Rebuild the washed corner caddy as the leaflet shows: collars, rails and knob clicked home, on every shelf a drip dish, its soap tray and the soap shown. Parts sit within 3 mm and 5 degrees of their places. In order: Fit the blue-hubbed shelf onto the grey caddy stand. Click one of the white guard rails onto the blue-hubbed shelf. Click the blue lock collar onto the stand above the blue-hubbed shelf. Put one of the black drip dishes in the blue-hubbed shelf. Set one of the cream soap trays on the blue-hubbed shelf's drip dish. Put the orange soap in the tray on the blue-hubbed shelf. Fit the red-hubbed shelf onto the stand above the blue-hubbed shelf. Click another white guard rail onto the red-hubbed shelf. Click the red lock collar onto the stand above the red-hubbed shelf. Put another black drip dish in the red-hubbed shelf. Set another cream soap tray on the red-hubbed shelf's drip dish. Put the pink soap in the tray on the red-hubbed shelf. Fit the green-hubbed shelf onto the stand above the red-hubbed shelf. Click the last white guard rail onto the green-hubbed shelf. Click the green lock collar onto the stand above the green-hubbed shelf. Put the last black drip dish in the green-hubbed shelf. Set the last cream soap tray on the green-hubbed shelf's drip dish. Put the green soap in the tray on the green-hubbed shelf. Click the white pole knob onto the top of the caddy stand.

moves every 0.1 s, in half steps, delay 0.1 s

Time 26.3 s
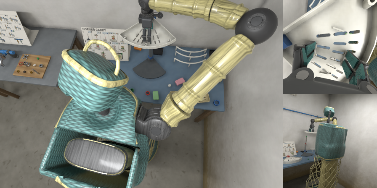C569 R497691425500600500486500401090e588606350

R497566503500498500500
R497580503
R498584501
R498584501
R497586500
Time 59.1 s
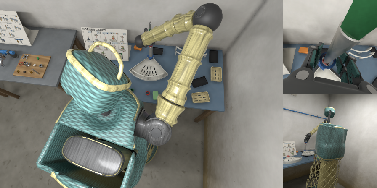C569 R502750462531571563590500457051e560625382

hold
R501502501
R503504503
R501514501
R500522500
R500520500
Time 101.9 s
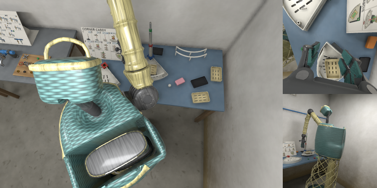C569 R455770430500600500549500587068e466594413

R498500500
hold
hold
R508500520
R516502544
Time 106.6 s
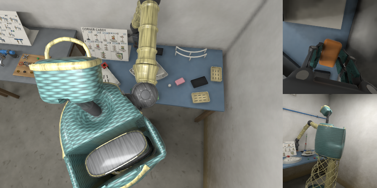C569 R470804498501600499527501596050e501645445

R500424490500458500500
R498432486500448500500
R496434482498442500500
R496436476498440500500
R494438470500440500500
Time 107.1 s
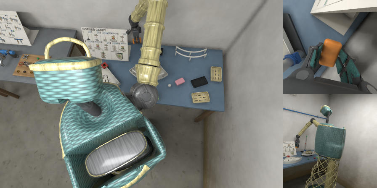C569 R470784494501600499481501598050e513631438

R492446462500440500500
R492452454498442498500e532470476
R490464448498442498500e528474478
R491472442498442500500e530478478
R493482436498440500500
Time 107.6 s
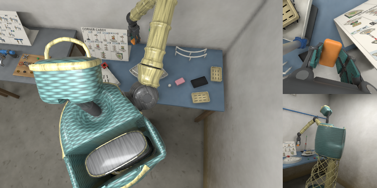C569 R469772482502600500431502573050e524622431

R493490434498440500500
R495494434500440500500
R499496434500440500500
R505494434498442500500
R511494432498442498500
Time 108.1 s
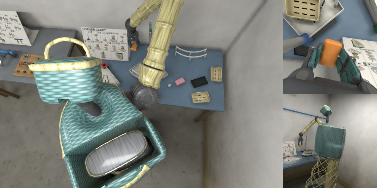C569 R468769465502600500403502523050e531618426

R517494436498440498500
R523494438498440498500
R529494440500440498500
R535496442500440498500
R538496446500440498500
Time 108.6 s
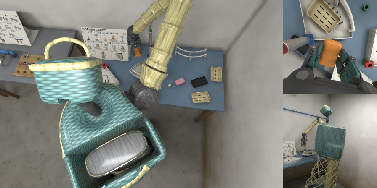C569 R474768448503600501406503466050e542617420

R542496448500440498500e542492470
R544498450500442498500e538490468
R546500452500442498500
R546508454500440498500
R544516458502442498500
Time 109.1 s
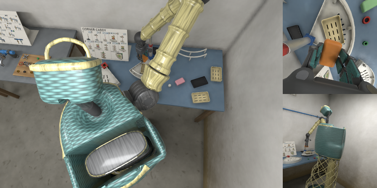C569 R487768434503600503440504420050e554615411

R538530462502446498500
R532540468502452498500
R526554478502462498500
R518564486500472498500
R510566494500484498500e514566532
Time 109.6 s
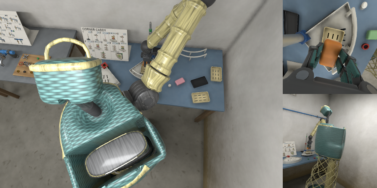C569 R496779426502600505480506402050e558619411

R504562500500492500500e520568528
R502544500e514552518
R500526500e512532508
R498510498e506516502
Re502504500
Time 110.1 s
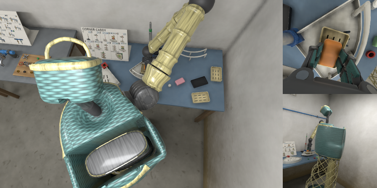C569 R497792426502600505486505401050e561633417

hold
hold
R500502498502502500500
R500506498
R502512498
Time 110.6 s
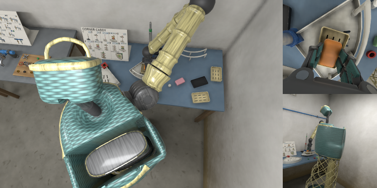C569 R497793425502600506485506401050e562635417

R500516500
R498518500
R498516500
R500512500
R500508500
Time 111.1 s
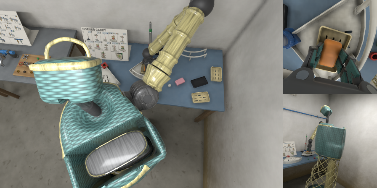C569 R497797426502600506485506401050e563639419

hold
R498500500500500500510
R498500500500500500508
hold
hold
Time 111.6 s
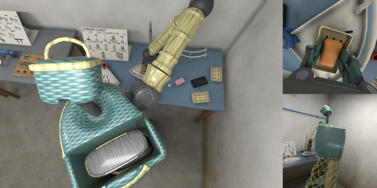C569 R497798426502600506485506401060e563641419

hold
hold
hold
hold
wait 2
R500480498
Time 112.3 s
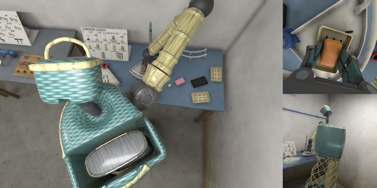C569 R497799426502600506485506401058e563641419

R500458496
R498444496
R494442496
R482452500
R466464504498500500540
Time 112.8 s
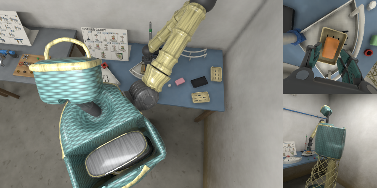C569 R497786425502600507485507401058e562629415

R438474511498500500540
R410480519500500500540
R390490523500500500520
R382496523
R380502523
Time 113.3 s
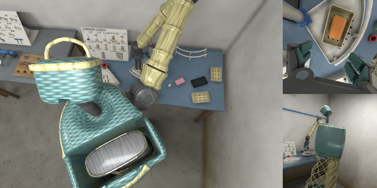C569 R475781430502600506485506401103e545624423

R380504519
R382504515e398514539
R384504507e402516533
R384504497e402514529
R386504491498498502500
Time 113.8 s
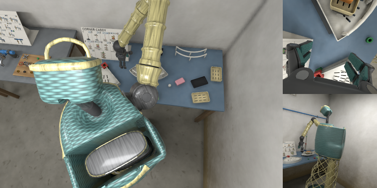C569 R442782433502600505485506401103e515627435

R386504483
R388504477498500502500
R390504467498500502500
R390504461496498502500
R390506455
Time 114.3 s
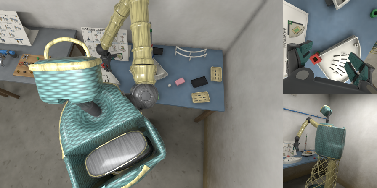C569 R411784426502600503486503401103e486631440

R392508453498498502500
R398512453
R410516457498500502500
R432522463496500502500
R452526474
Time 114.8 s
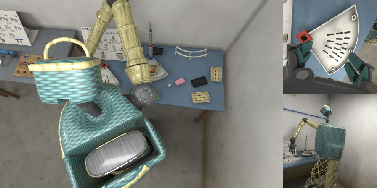C569 R384787414502600501487501401103e460637439

R474526484
R490522492
R498512498
hold
hold
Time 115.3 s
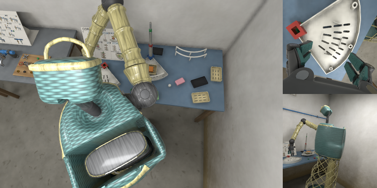C569 R379793411501600500487500401103e452643438

hold
R510520500
R520542502
R522560500500498500500
R522570498
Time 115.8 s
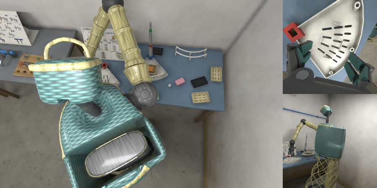C569 R382799411501600500487500401103e452646439

R518564498
R514550498
R510534498
R506522498
R504512498
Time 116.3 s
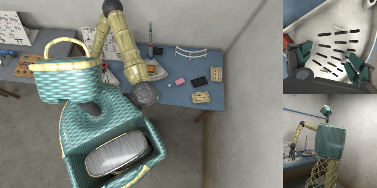C569 R386813411501600500488500401103e449656441

hold
hold
R500500500500500500472
hold
hold
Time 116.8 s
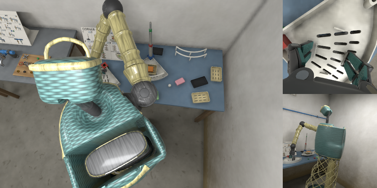C569 R386814410501600500488500401093e448657441

hold
hold
hold
R500478500
R500454500
R498422502500498500500
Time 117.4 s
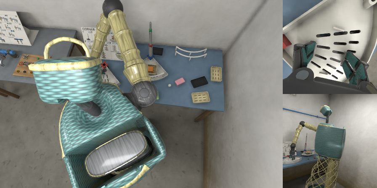C569 R386811411501600500488500401090e449656441

R494398502500492500500
R490380502500484500500
R490374504500478500500
R490372504500474500500
R490374506500472498500
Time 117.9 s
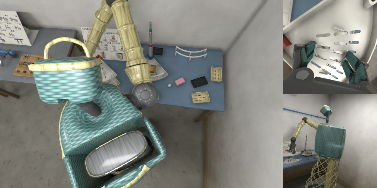C569 R385781411500600500501500400090e459636438

R488374506500470498500
R486372506498470498500
R488372506498472500500
R488372506500472500500
R488372506500472498500
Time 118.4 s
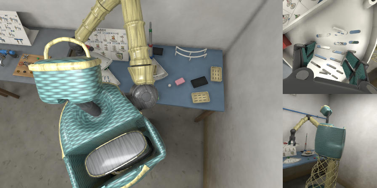C569 R382747413501600500529500404090e476619433

R488372506500472498500
R486372506500472500500
R488374508500472500500
R490382506500474498500
R488390506500478498500
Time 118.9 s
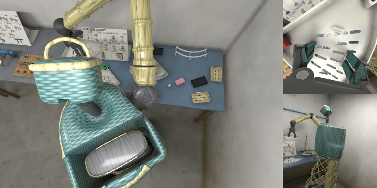C569 R379712415501600501553500415090e488609428

R488408504500486500500
R492426504500492500500
R496452502
R496470502
R496484500
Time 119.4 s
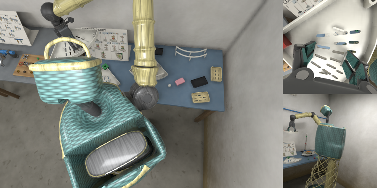C569 R377693416501600500561499421090e493603424

hold
hold
hold
B500500498
B500500490
B500500479
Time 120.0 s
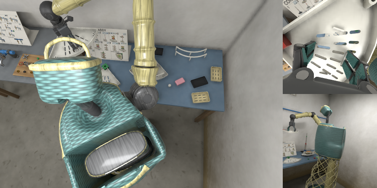C569 R377691417502600500561499421090e493603423

R504498500 B500500468
B500500457
B500500448
R502498498 B500500440
R502498498 B500500433
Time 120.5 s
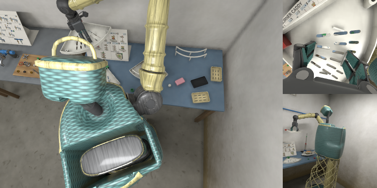C569 R400692426502600500548499412090e512603416

R502498500 B500500428
B500500424
B500500423
R499498498 B500500423
B500500424
